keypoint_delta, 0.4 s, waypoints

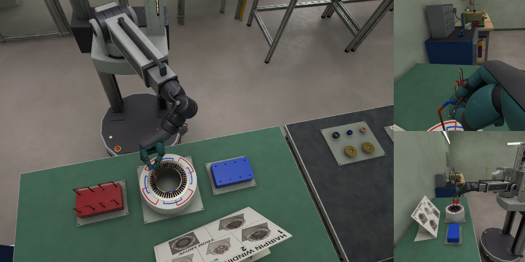R -93 814 299, 2 73 -68, -99 -7 -11, 0, tips 15 41 121, 23 54 121, 6 52 123, -8 29 71, -16 30 62. Base. Camera 1081, 6 88 47, 100 -7 0

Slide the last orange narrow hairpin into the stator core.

R496505498502499500502500500t502517492i499493497m499492496r500500498l501500501 B500500500
